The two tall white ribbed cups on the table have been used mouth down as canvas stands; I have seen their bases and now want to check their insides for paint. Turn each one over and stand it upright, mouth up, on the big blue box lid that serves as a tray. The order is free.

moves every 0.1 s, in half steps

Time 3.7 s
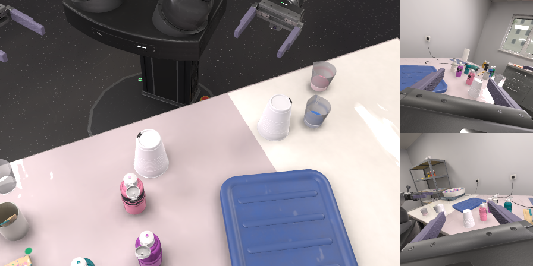C554 R401684438586507450451492413110e354625535 L540690450449507414414495551110e531638562

R500500500500500500476
R508498495503502502500 L504496498
R518496490509506505500 L509490496
R540494480517508510500 L520482494
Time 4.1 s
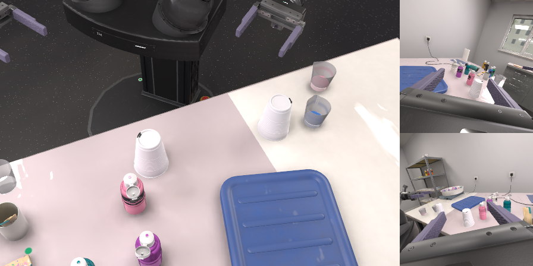C554 R403684437585510449449494414108e357623535 L541689449449507415414495551110e531638562

R563492470525512513500 L530474490
R581494462527514517500 L532472486
R590498459529516518500 L529474487
R591510457528516519500 L521480492
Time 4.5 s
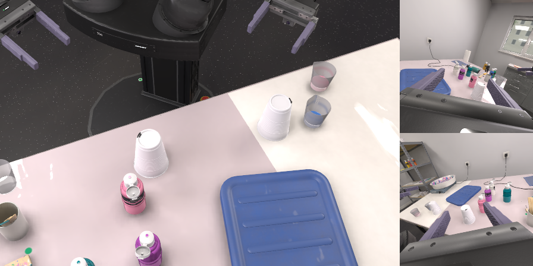C554 R419683429578530445441505419086e371612534 L547683447448507415414495551110e534636560

R590524459525516517500 L509490496
R588534459523516516500 L501496498
R587544461520516517500
R585550460514516515500
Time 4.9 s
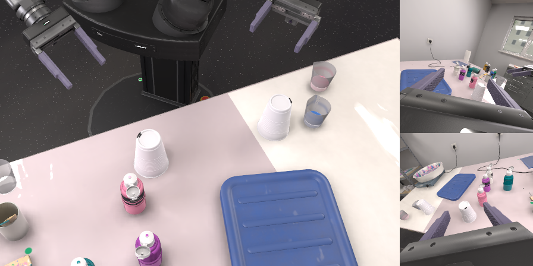C554 R442692419564551443430510429086e372612526 L549682446449507414414495551110e534636559

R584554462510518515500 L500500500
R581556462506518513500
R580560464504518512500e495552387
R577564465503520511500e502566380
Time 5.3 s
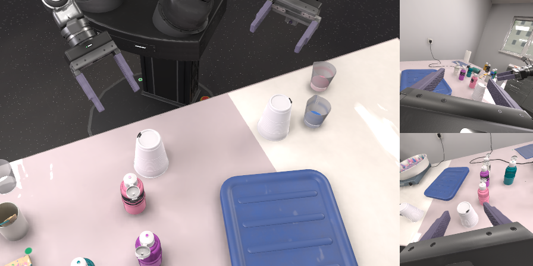C554 R460705411551560438421506440086e370620505 L549682446449507414414495551110e534636559

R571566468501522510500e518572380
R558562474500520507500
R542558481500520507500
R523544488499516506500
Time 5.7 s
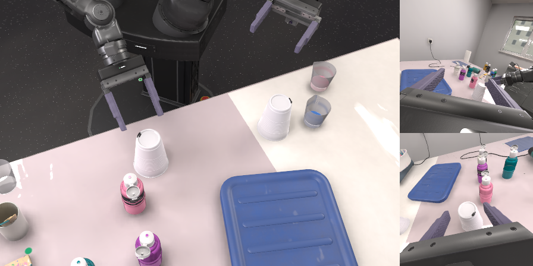C554 R471716406539563433413502451086e376634483 L549682446449507414414495551110e534636559

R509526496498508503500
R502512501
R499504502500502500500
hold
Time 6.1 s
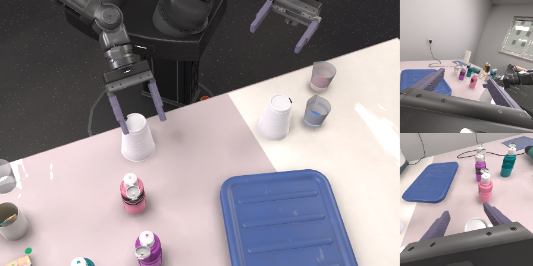C554 R472720405535563431411500455086e379637479 L549682446449507414414495551110e534636559

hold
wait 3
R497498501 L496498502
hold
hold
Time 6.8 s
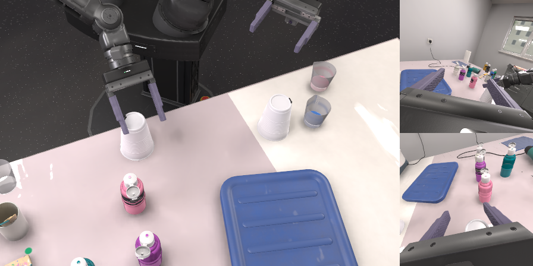C554 R472720405535563431411500455086e379637479 L549682446449507414414495551110e534636559

R496500502500500500497
R489500510502500501496
R484500518
R476498528503502499497
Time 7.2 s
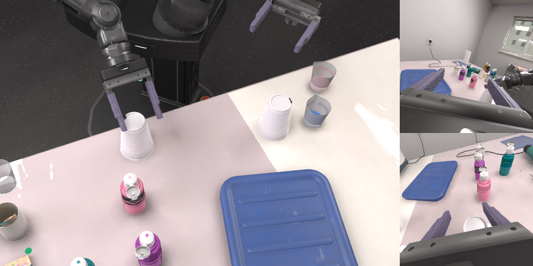C554 R470720408535564431411500455079e377636480 L549682446449507414414495551110e534636559

R470500534
R471506532502504501497
R474516524
R484532507502502501497
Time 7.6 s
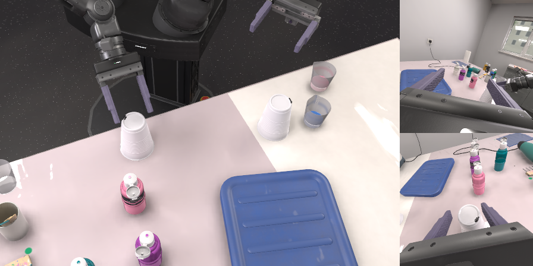C554 R464722414533565431410500457073e374634484 L549682446449507414414495551110e534636559

R495546490
R503546479500502500497 L498498499
R509538477
R509526482500500500497
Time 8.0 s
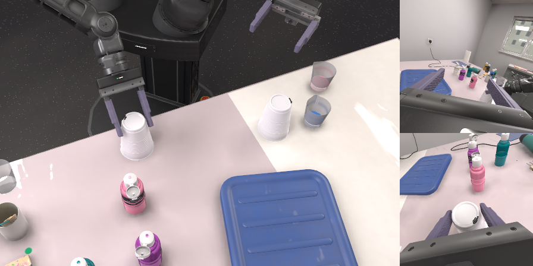C554 R465732409532565431409500458067e374642478 L549682446449507414414495551110e534636559

R504514489
R500504496500500500497
hold
hold
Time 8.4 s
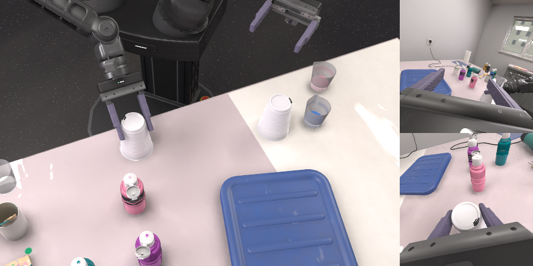C554 R465733408532565431409500458065e375644476 L549682446449507414414495551110e534636559

R499500502500500500497
hold
hold
hold
R500486500500500500497 L499498502500500500497
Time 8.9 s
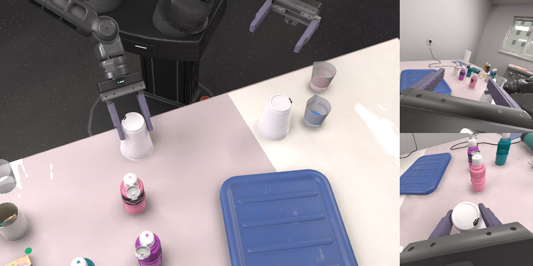C554 R466733408532565431409500458063e375644476 L549682446449507414414495551110e534636559

R500470500500500500496 L497498501502500501500
R500450500502500497508 L494498494506500509500
R501436498503502490500 L492498486510498518497
R510428495509506482508 L487498476515496525500
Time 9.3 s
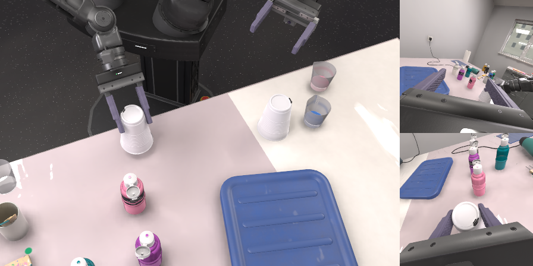C554 R466723408534565432409503458062e375637481 L548681445449507415415487550104e534634557

R519426488512508472500 L482498468520496529497
R529426480514510469500 L481498463521496531500e510478476
R534428474515510467500 L482498461521496531497e513482475
R541432471515510467500 L481496463521496531500
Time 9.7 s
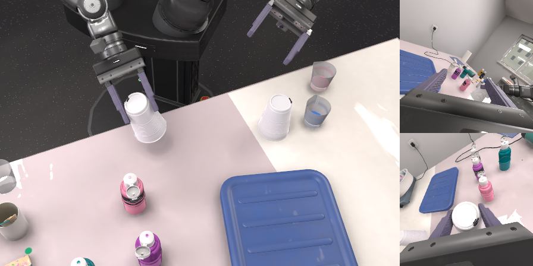C554 R472707404543564436410528467062e375631486 L544681437449509414420460544098e537629552

R540438468513510466500 L479498462521496531500
R540448468513510466500e502520480 L479498462521496531500
R540460468515510467500 L479498462521496531500
R540474468515510467500 L479498462521496531500
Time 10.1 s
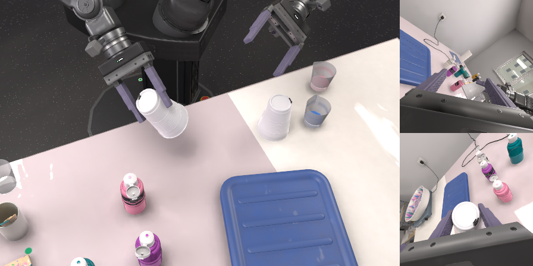C554 R482696397554559439418553479062e376634483 L540681428449510415432435533098e539624544

R540486468513510466500 L481498463519494530500
R540492468513510466500 L481498463519494530500
R540494468513510466500 L481500463521496531500
R540494468512510468500 L479500462521496531500
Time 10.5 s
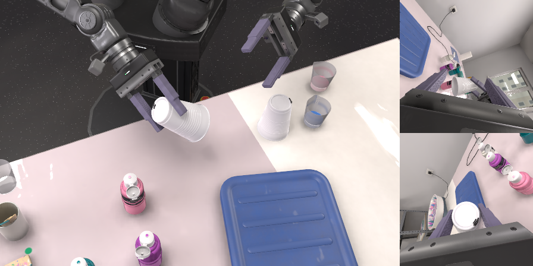C554 R491694389563551441433574492062e379642475 L536681419449512415449416519098e542620536

R539494467515510467500 L479500462521496531500
R537494469515510467500 L480500464520496533500e514494469
R538494472513510466500 L480500464519496530500
R534494474513512466500 L480502464519496530500
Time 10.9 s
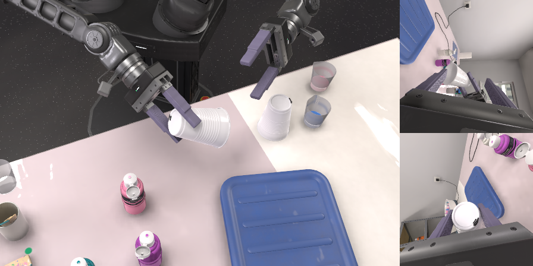C554 R499693383569543442450587504062e383653468 L532682411449513415468405505098e545618528

R529494475513512466500 L480508464521496531500
R521494480512510468500 L482514468521496531500
R514494488514510469500 L484518472519496530500
R506494494514510469500 L488518481514496523500
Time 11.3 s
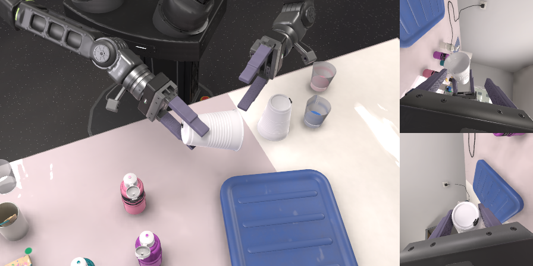C554 R506692377574530440477595520062e384669464 L528685402448513416495401487098e547616517

R501494498511510470500 L493514489511496516500
R499494502509506477500 L496506495
R498496503506504487500 L497502501501500503500
R500498504501502494500
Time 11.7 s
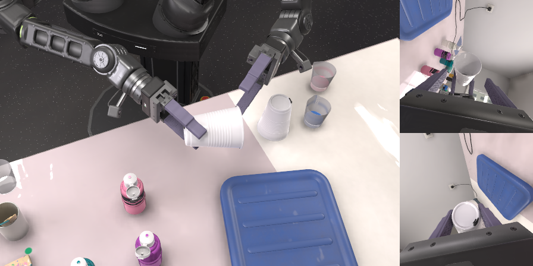C554 R506692377575522438495596528062e383682464 L527687400448514416503402482098e548615513

L499498502
hold
hold
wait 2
L500496504
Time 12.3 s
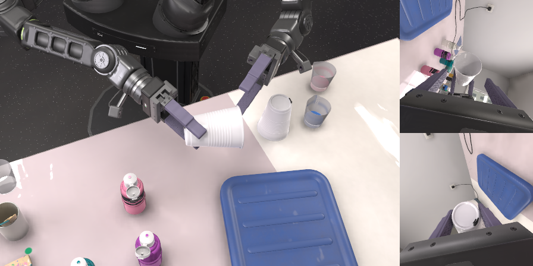C554 R506692377575521437496596528062e383683464 L527687400448514416503402482098e548615512

R500496504
hold
L498498503
hold
hold
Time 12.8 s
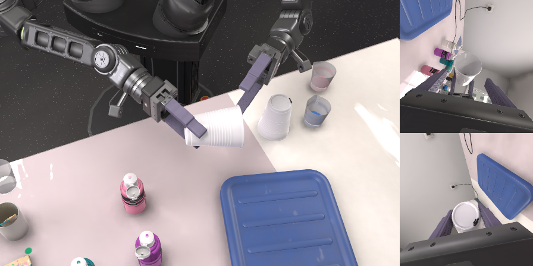C554 R506691377575521437496596527062e383683464 L527687400448514416503402482098e548615513

L491500492500500500497
L482502480500500500496
L472504465e510502464
L463506452
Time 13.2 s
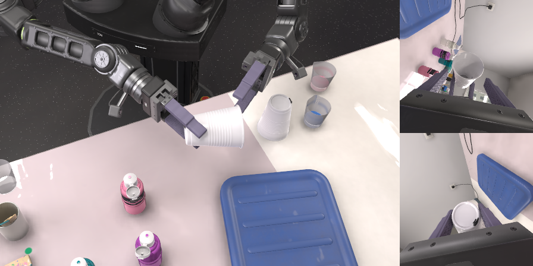C554 R506691377575521437496596527062e383683464 L522688394447513416503402482094e549615508

L459508447501500498497
L461506448
L468504457498498499497
L475504468
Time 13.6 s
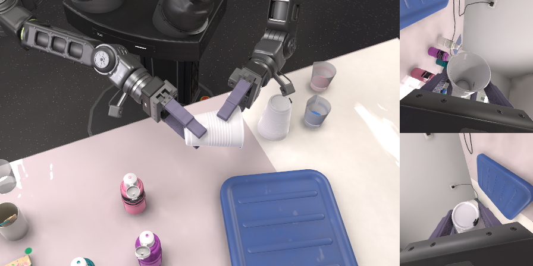C554 R506692377575521437496596528062e383683464 L514690383447513416503402483088e550616496

L484502481500498500497
L492500490
L497500498500500500497
hold
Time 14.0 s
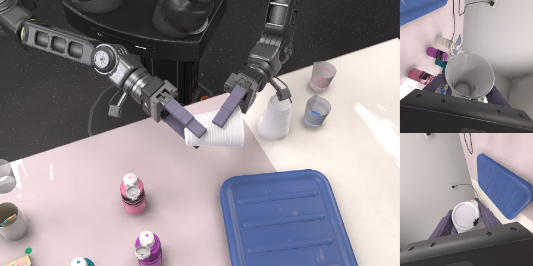C554 R506691377575521437496596528062e383683464 L513691380448513416503402482082e553618494

L499496502500500500497
hold
L498498503500500500497
hold
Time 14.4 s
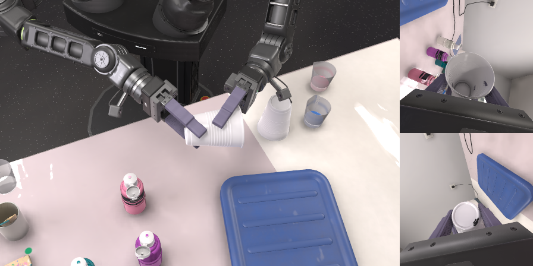C554 R506691377575521437496596528062e383683464 L513691380448514416503402482077e553618494

L498496503500500500497
hold
R499498502500500500500
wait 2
R499500502500500500516
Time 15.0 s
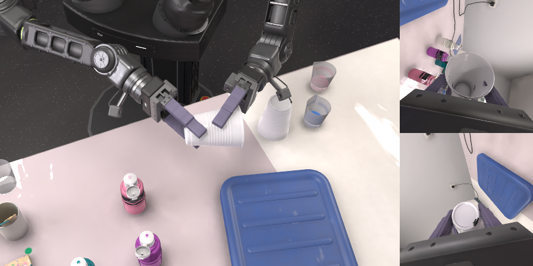C554 R506691377575521438496596528062e383683464 L513690380448514416503402482076e552618494

hold
hold
hold
hold
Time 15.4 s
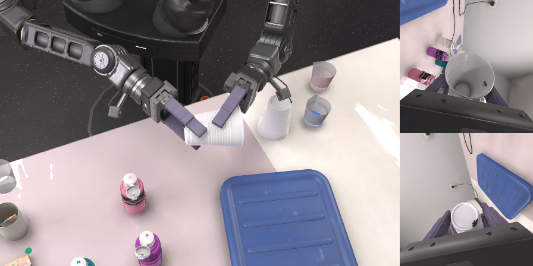C554 R506692377575521438496596528078e383683464 L513690380448514416503402482076e552618494

hold
R498496503500500500509
R493494512 L501498503
R485492521 L503498502499500497500
